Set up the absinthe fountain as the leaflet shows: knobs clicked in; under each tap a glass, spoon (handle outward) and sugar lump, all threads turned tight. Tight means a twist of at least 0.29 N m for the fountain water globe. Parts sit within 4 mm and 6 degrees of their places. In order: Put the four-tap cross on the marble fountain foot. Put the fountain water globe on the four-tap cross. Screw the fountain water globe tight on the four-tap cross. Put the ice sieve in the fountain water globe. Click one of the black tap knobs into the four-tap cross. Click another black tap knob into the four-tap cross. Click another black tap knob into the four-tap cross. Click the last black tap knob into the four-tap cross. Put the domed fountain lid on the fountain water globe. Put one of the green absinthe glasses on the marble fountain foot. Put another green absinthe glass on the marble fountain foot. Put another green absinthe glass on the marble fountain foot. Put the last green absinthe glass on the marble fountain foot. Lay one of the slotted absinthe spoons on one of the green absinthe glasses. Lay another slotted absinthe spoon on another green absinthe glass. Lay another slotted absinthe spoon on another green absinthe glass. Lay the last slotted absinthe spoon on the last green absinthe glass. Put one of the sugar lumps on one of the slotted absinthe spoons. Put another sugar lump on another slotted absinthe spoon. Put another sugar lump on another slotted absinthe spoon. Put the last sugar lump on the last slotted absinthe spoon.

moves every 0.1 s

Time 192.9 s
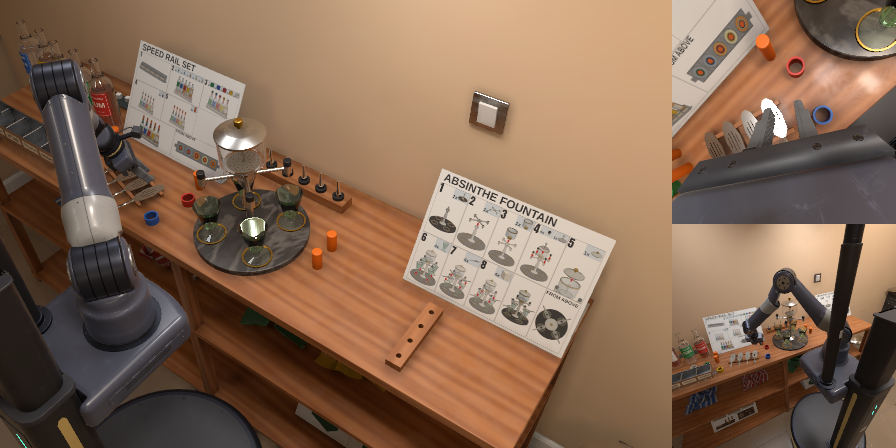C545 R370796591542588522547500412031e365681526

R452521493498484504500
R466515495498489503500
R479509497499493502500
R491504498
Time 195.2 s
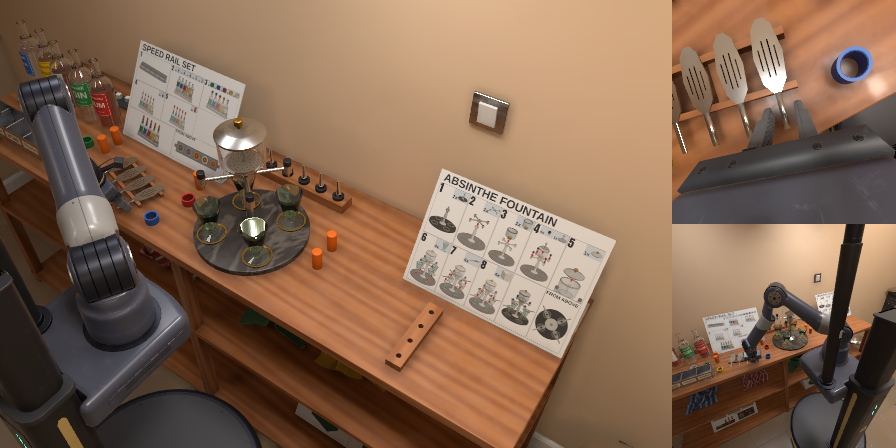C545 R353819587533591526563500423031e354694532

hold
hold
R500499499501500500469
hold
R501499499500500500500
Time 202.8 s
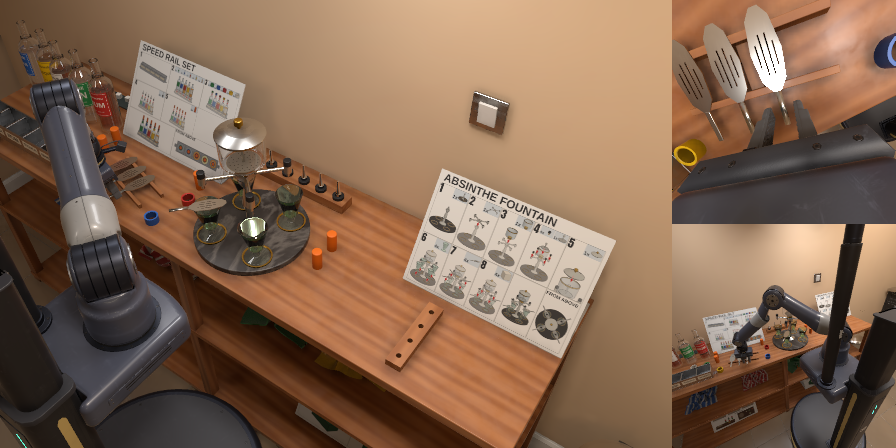C545 R344817597516598513564500423030e358698536

R500507499
hold
hold
R501499499500499500470
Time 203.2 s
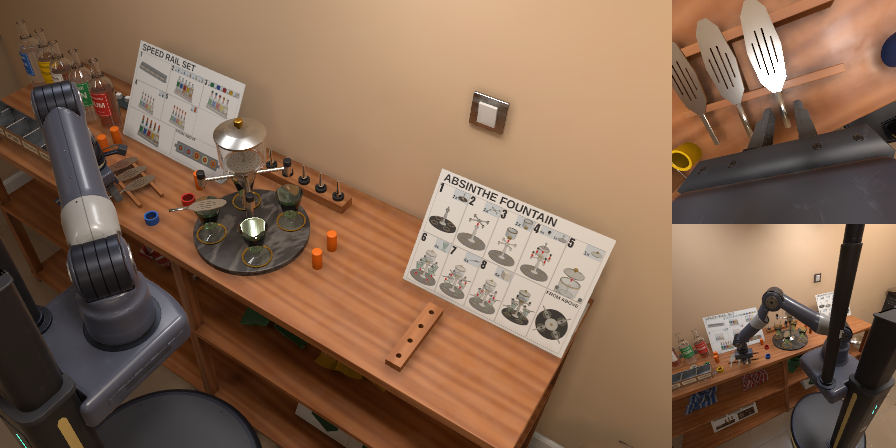C545 R344819597516598513563500423030e357700537

hold
hold
hold
hold
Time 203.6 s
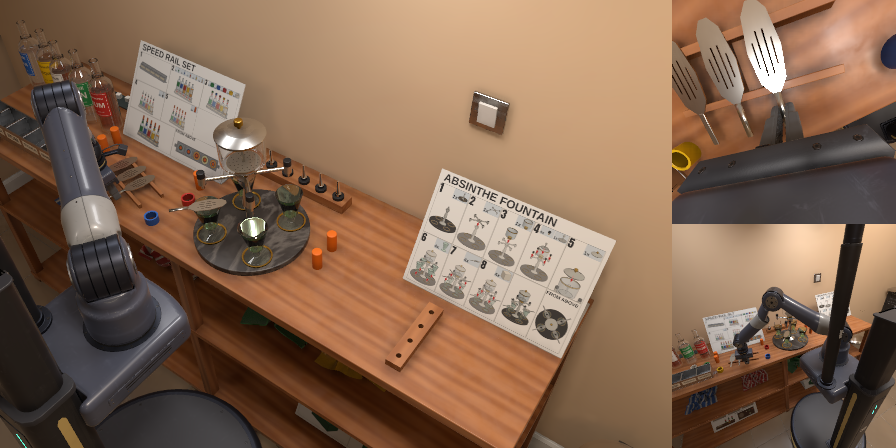C545 R344819597516598513564500423007e357700537

hold
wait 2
R500491499
R500481499501501500500
R503473499501504500500
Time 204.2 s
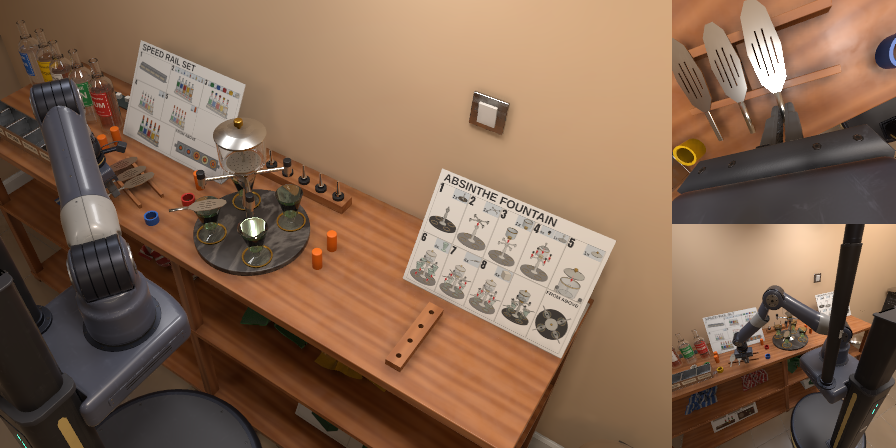C545 R344815597516598514564500423007e358697536

R508469499500507500500
R515466500499514500500
R522464500500522500500
R529465500500528500500
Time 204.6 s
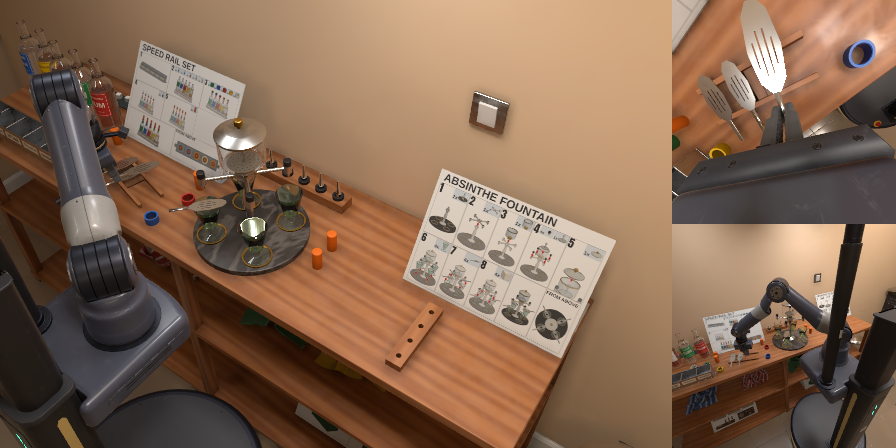C545 R350801598518598510546500411007e363689532

R535467501500533500500
R543472503500536500500
R549479503500535500500
R556486505500535499500
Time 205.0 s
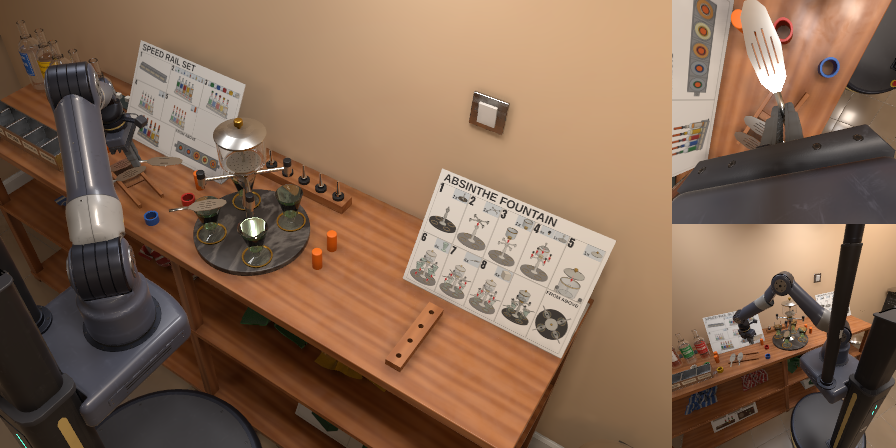C545 R368789599520598499495500400007e373684531

R561492507500536499500
R565496507500536500500
R565496508500535500500
R564496508500535500500
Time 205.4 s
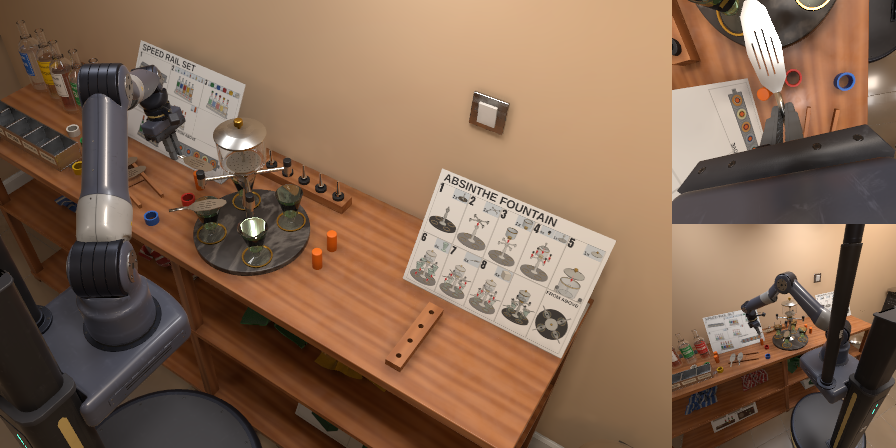C545 R395787603517598488444500417007e387688536

R565496508500536500500
R562497507500534499500
R559498507500532499500
R549500505500527500500
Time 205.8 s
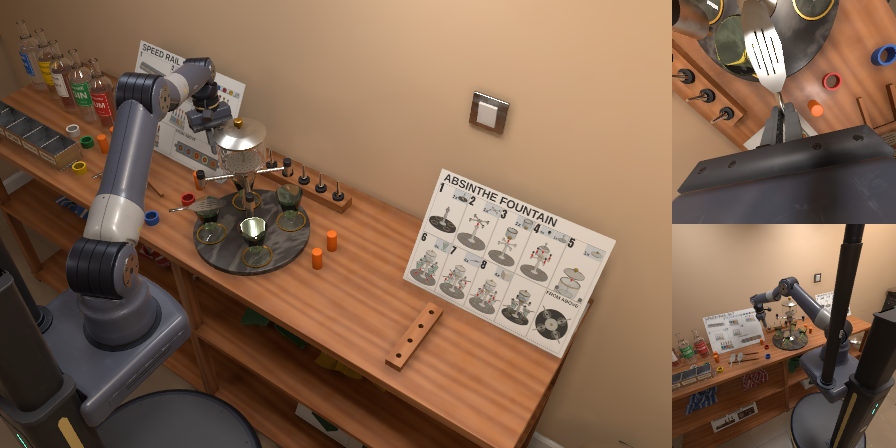C545 R423785607509598481410500457007e404697540

R538502501501520500500
R524504498501513499500
R512504497500506499500
R504503497500502500500
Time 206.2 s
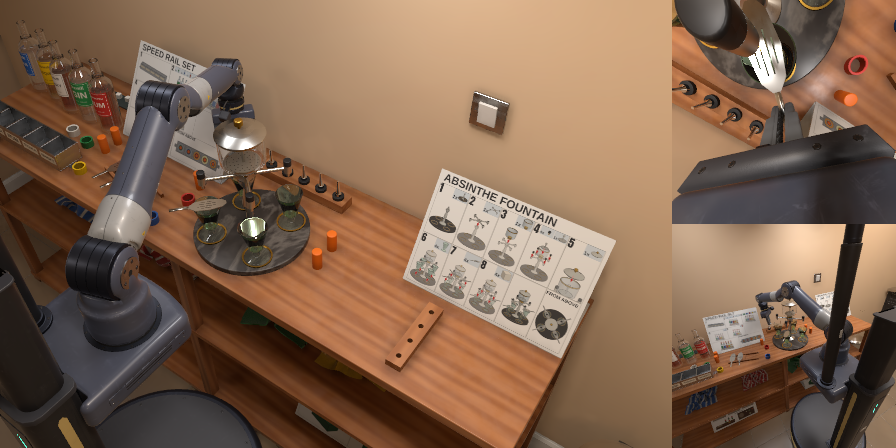C545 R434787607505598480403500477007e411703541

R502503497
hold
hold
hold
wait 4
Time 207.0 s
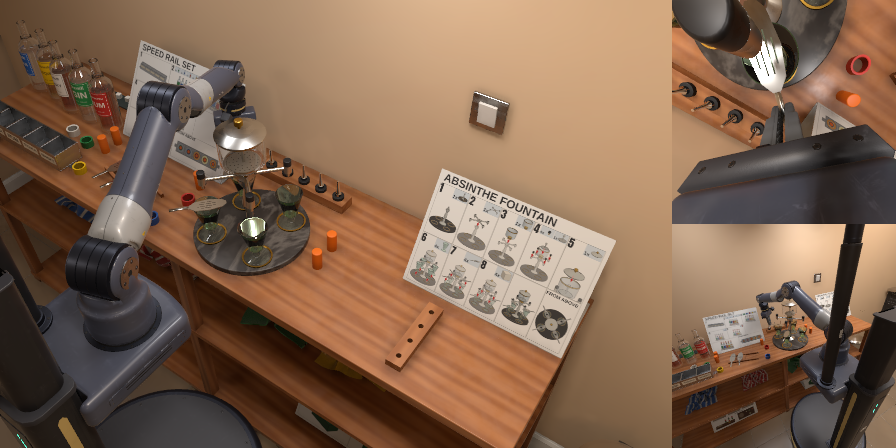C545 R435788607504598480402500478007e411703541

R499499498
hold
hold
hold
R499500500
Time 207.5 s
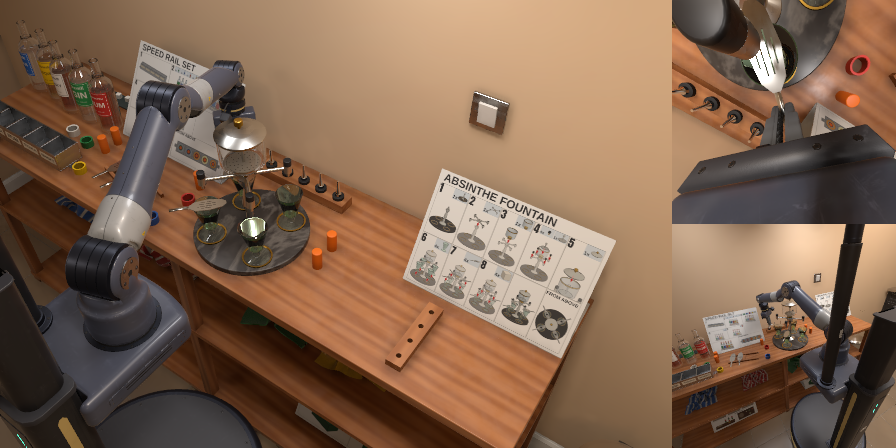C545 R434788607504598480402500478007e411703541

R499502500
R499505500
R499506500
R499505500
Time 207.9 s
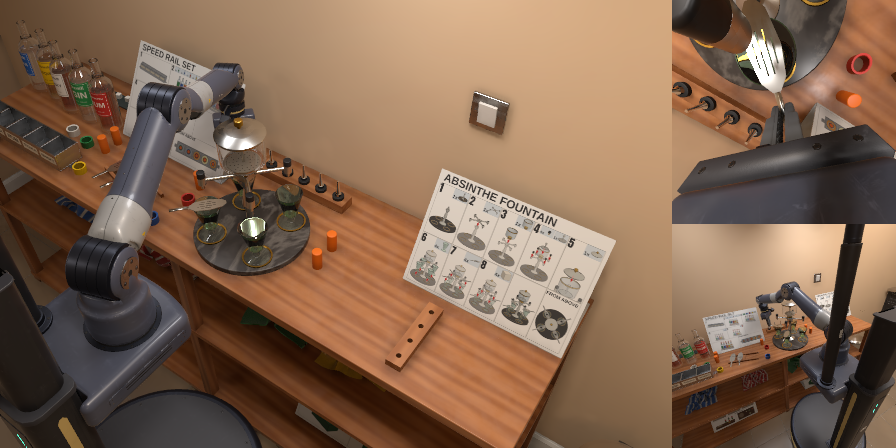C545 R434791607504598480402500478007e411704542

R500503499
hold
R501500499500499500523
R500499499
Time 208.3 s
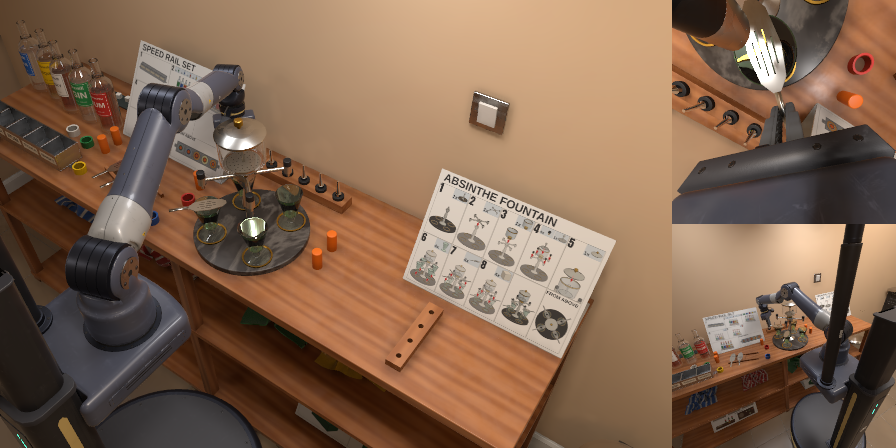C545 R434792607505598480403500477013e411705542

hold
hold
hold
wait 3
R500490499
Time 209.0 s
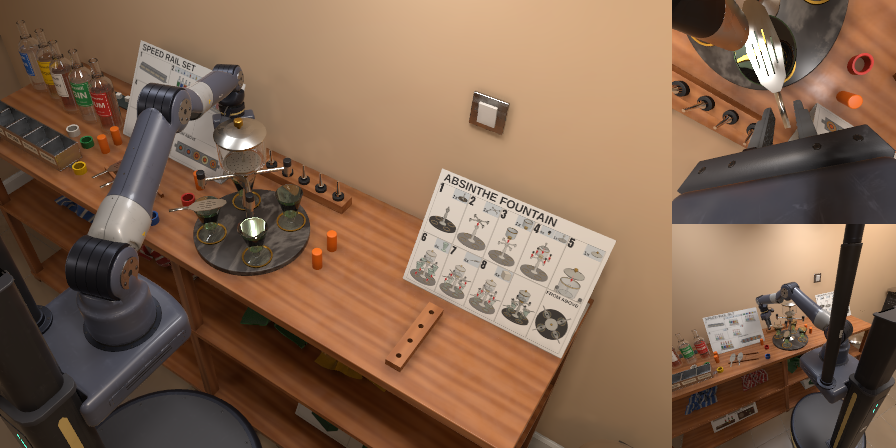C545 R434792607505598480403500477030e411705542

R499481499500499500500
R492477498500493500500
R483480498499486499500
R470486499498479499500
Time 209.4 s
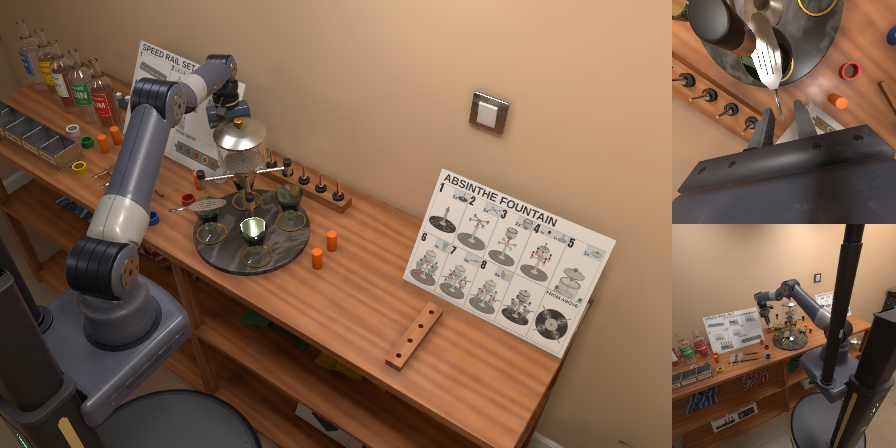C545 R430783607507598480406500467030e408699540

R457494500497472499500
R447501500497467498500
R439505501497465497500
R436507502497464497500
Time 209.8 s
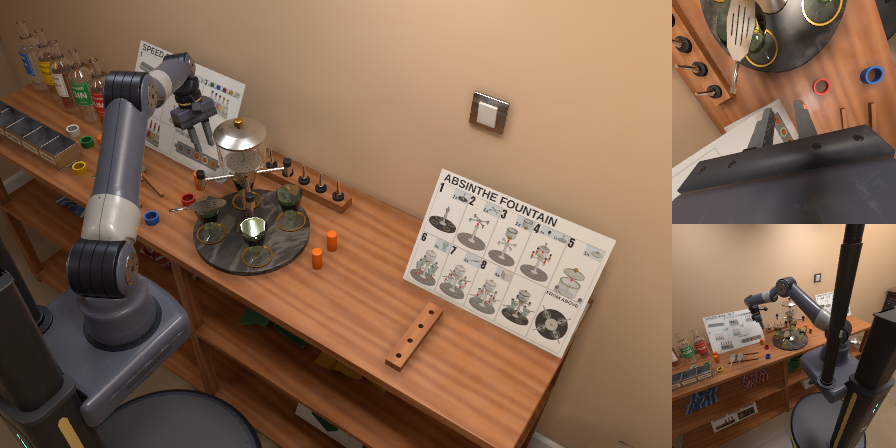C545 R407783608520596482432500427030e393695540

R437507503498464497500
R436508502498464497500
R436509502499464496500
R438512502500464496500
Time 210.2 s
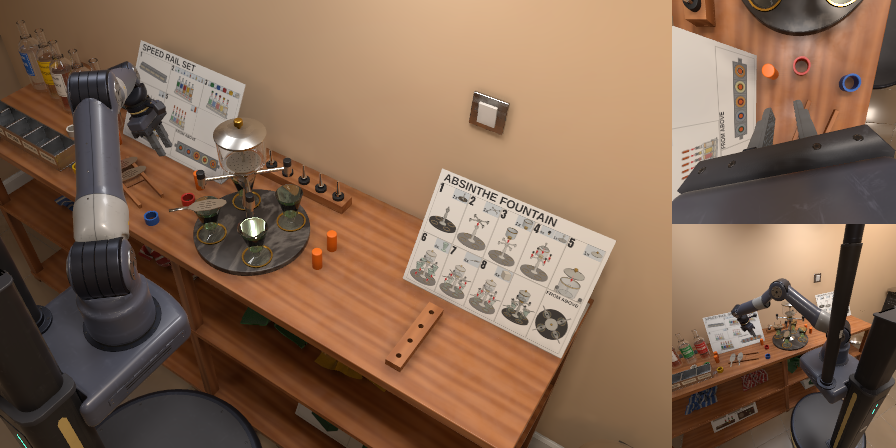C545 R380787609532594494480500402030e375694539

R437515501500464496500
R439519499500465496500
R440523497501465496500
R445523497502468497500
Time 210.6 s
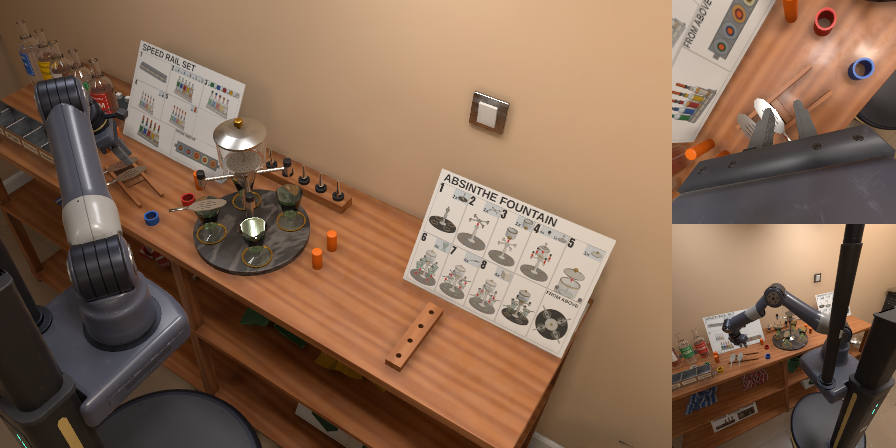C545 R352796609537592513534500406030e359697536

R453521497502473498500
R467515498501480499500
R479510497501487499500
R490504498501494500500
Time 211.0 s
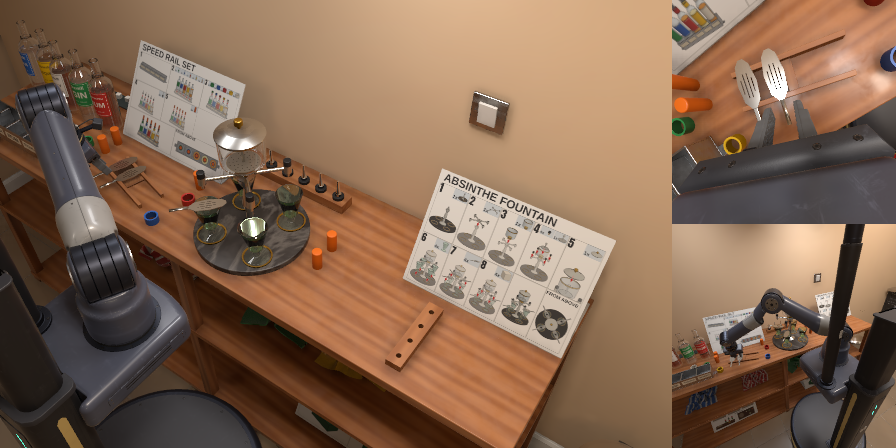C545 R337803608533591526562500421030e350700534

hold
R501499500500500500500
hold
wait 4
R501499500
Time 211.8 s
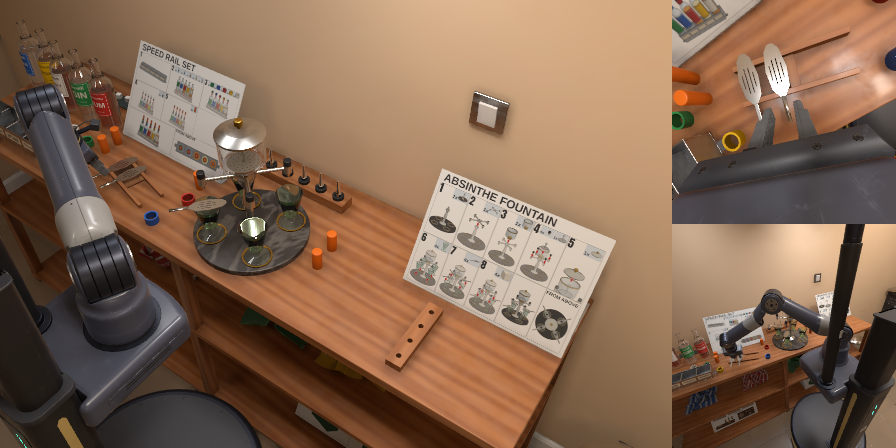C545 R336804608533591527563500422030e350700533

hold
R501499499
hold
hold
R500508499
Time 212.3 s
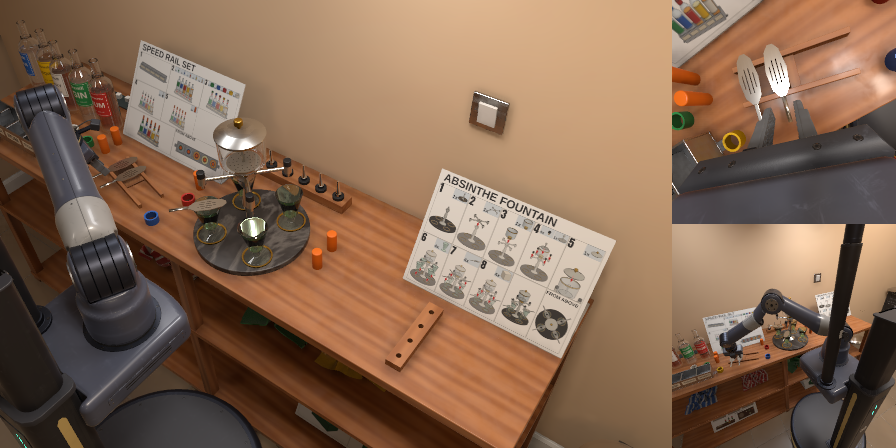C545 R336804608533591527563500422030e350700533

R500517498
R499523498
R499522498
R500521498500499500500
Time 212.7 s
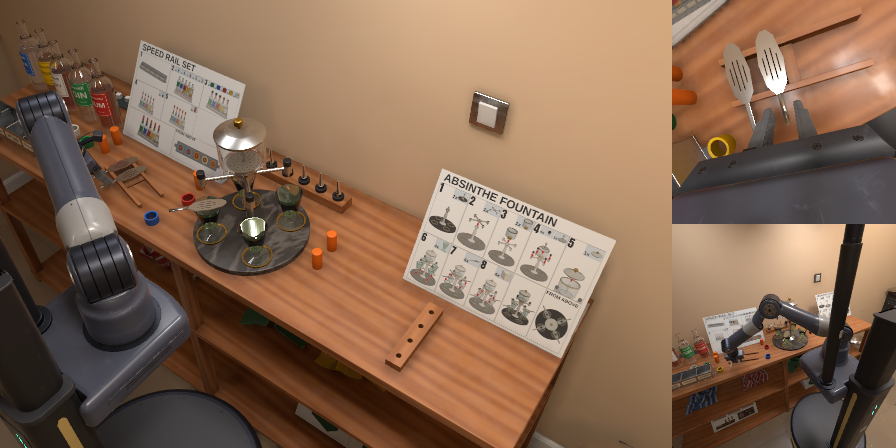C545 R336814608533591527563500422030e348705536

R500517499
R500512499
R500506499
R501503499
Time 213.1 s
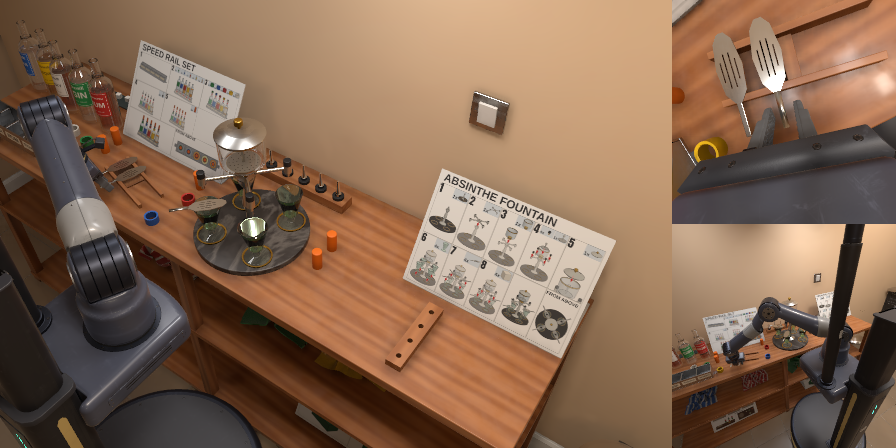C545 R335819608533590527563500423030e347709537

hold
hold
R500499499500500500470
hold
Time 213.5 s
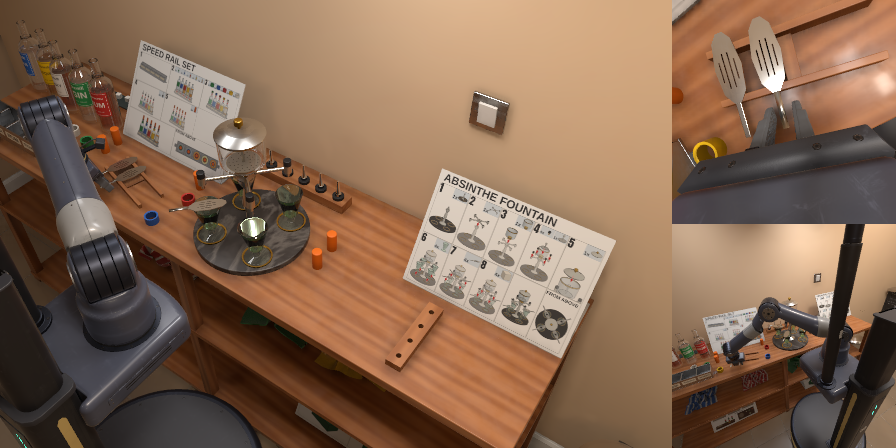C545 R336819608533590527563500423021e347709537

hold
hold
hold
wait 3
R501489500
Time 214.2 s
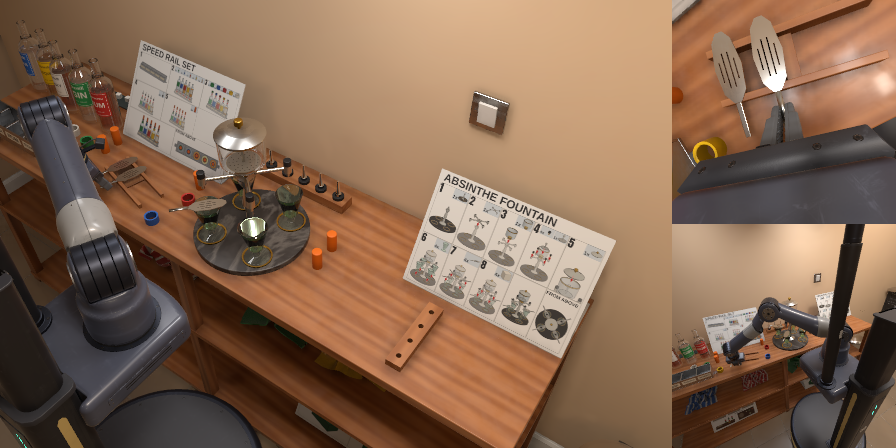C545 R335819608533591527563500423007e347709537

R501479499500501500500
R503472496500505500500
R505470491500509500500
R509469484500517500500
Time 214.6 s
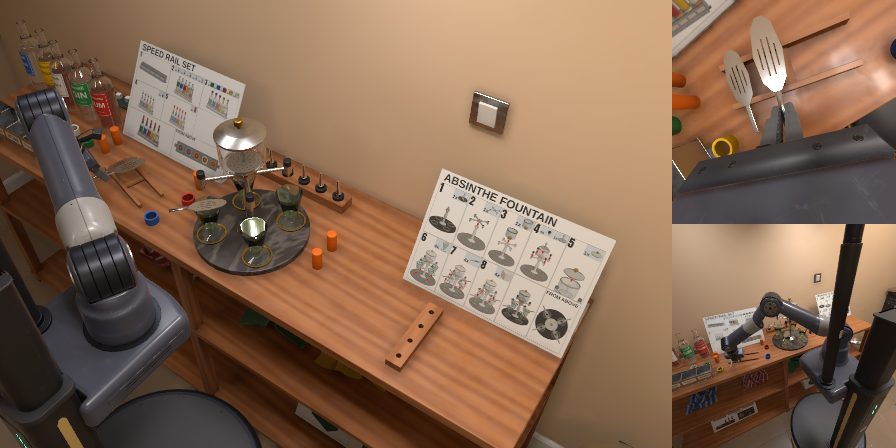C545 R337808606535591524558500418007e349702534

R513470478500525500500
R517471472500532500500
R519472468500537500500
R520473466500539500500
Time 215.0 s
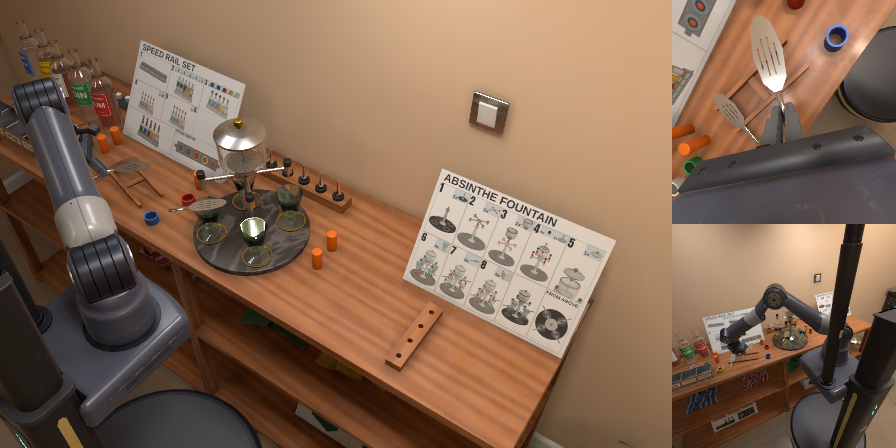C545 R343796595541591507516501401007e352693530

R519473466499539500500
R517473466499539500500
R517473466499539500500
R517473466500539500500
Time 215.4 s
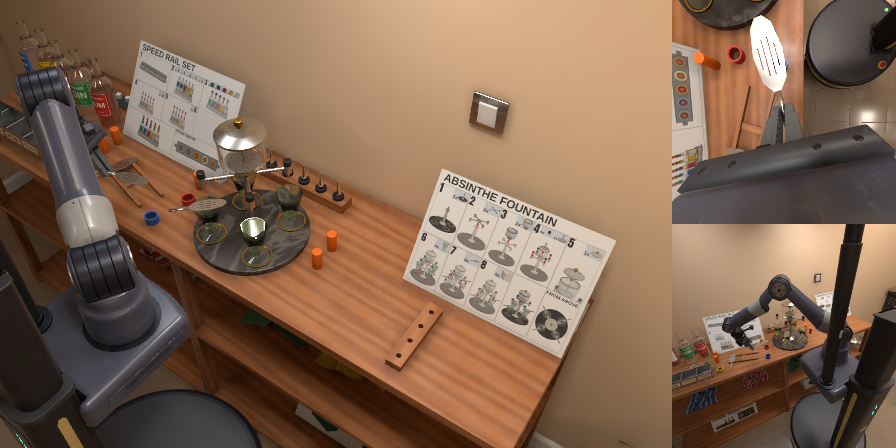C545 R351784581538591483459500409007e359685527

R517473467500540500500
R516476468499539500500
R517480469499538500500
R519485471499539500500
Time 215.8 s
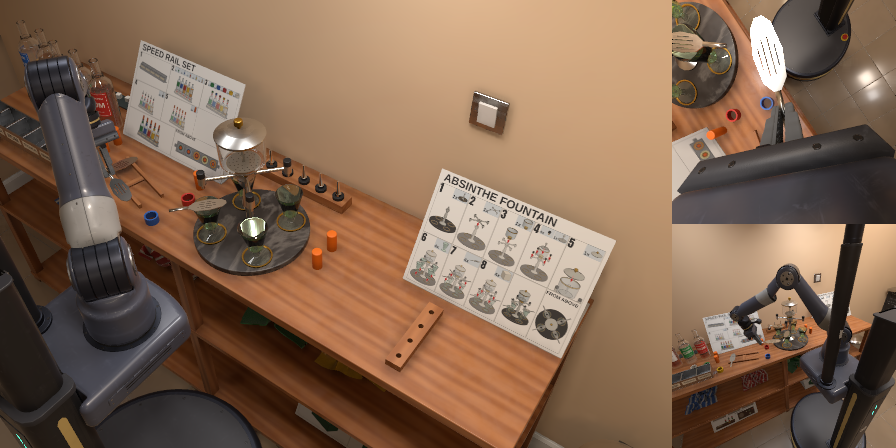C545 R358774567522591465415500447007e369675520

R521490473499539500500
R521494474500539500500
R521497476500537500500
R522497476500538500500
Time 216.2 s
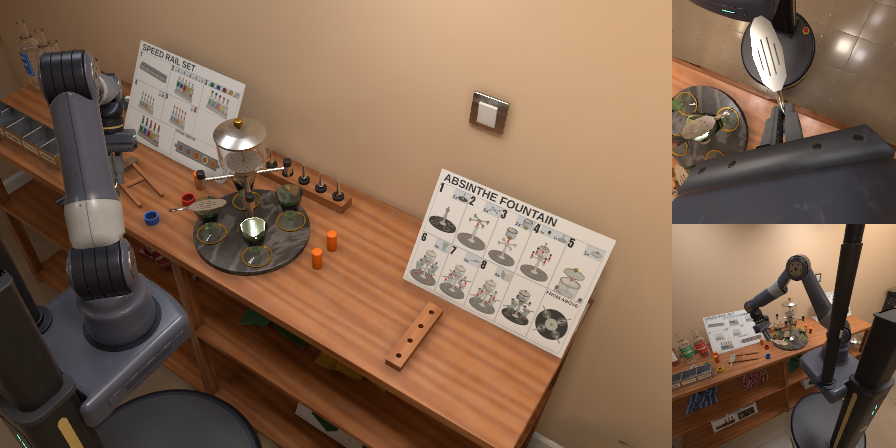C545 R367771556499591458400500503007e380668514

R522497477500538500500
R522497478500537500500
R522498478500538500500
R523498478500538500500
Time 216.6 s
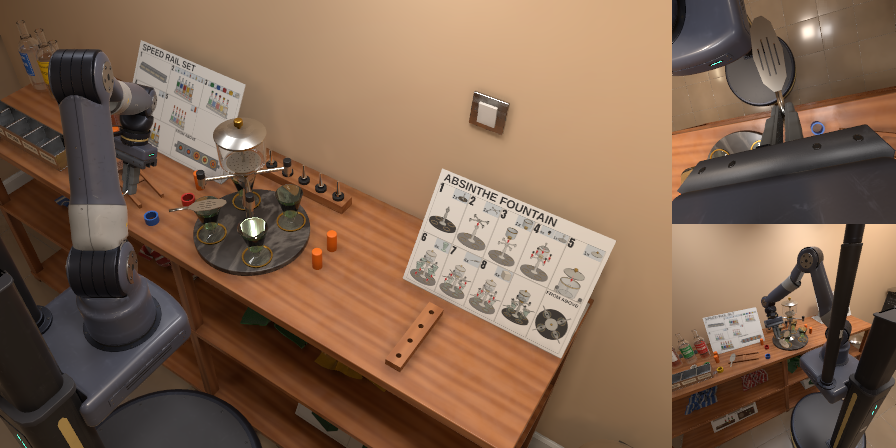C545 R376770547476591466418500558007e389661504

R523497479500538500500
R523497480500538500500
R524498480500537500500
R528499480500537500500
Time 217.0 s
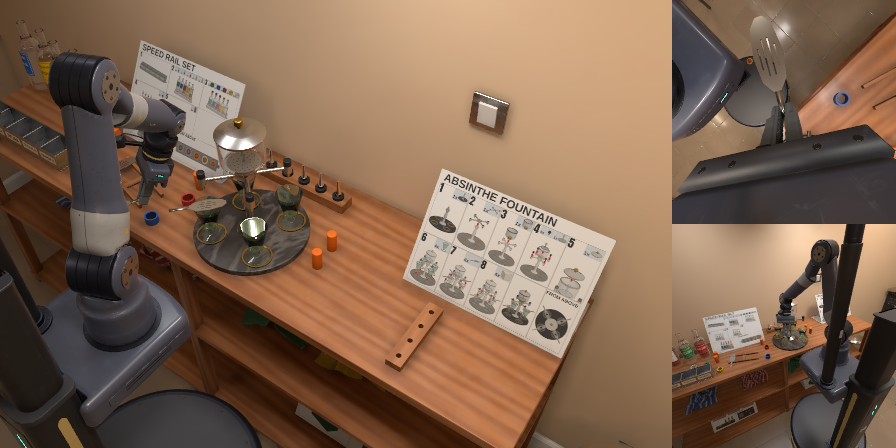C545 R386770538460591485464500593007e395656490

R532501481500538500500
R538505482500537500500
R545508483500537500500
R553511484500538499500
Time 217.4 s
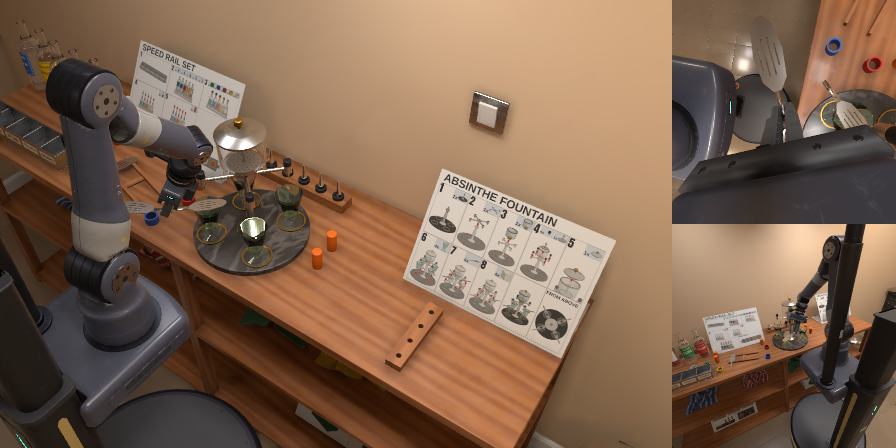C545 R403772530458590510521500598007e399654480

R557514484499538499500
R560516484499538499500
R561516484500537499500
R560515484500537499500
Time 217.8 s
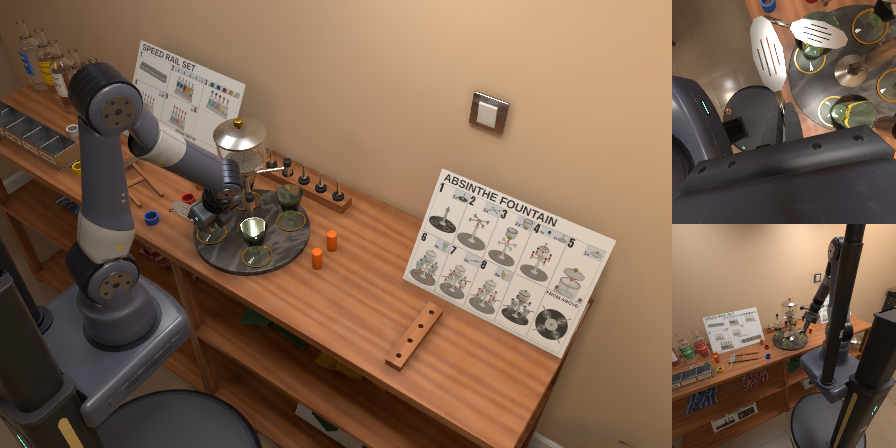C545 R429778524470590531571500570007e409655478

R560515484499537499500
R551514488499531499500
R540514492500524499500
R526512496500515499500
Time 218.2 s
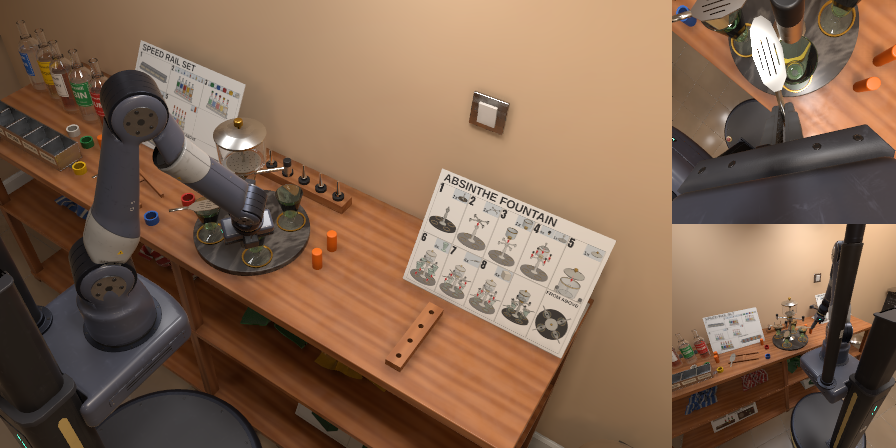C545 R451784518487590541596500529007e420658477

R513510500500508500500
R504507502
R500504502
hold
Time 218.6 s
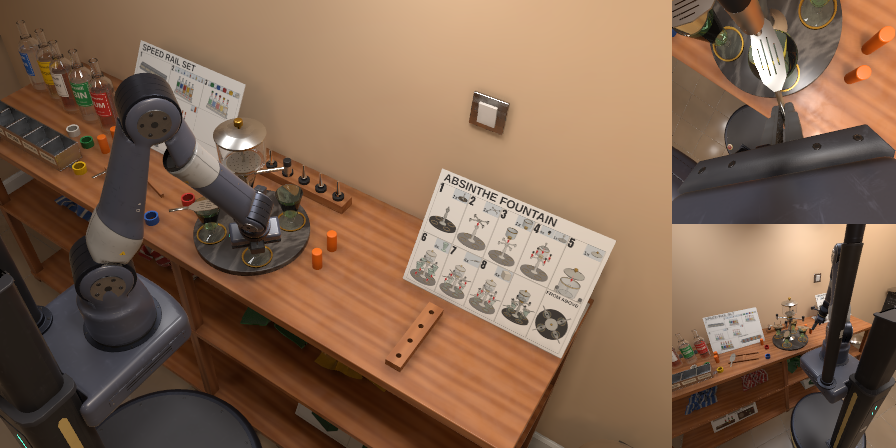C545 R454788519490590541598500522007e424660478

R500500501
hold
hold
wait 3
R499500500
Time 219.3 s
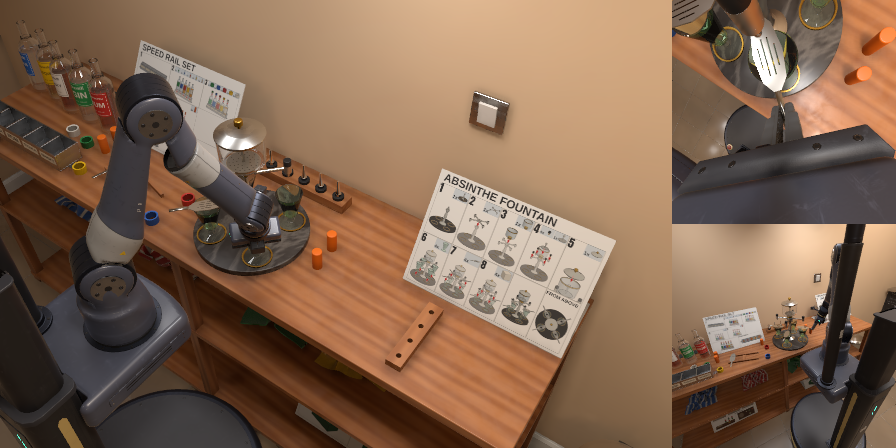C545 R454788519490590541598500522007e424660478

R498500500
hold
hold
hold
R501501501
